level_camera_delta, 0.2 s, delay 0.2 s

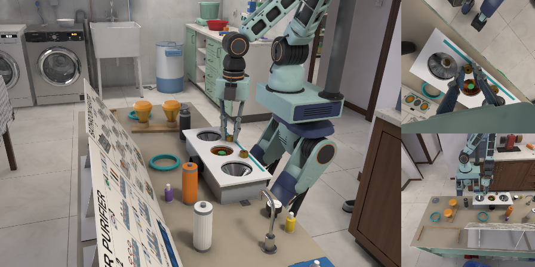R 101 444 990, 0 100 0, 96 0 -27, 22. Base. Camera 1361, 1 41 91, 100 -2 0

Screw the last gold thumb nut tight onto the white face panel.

R500498500500500500515 B500500500
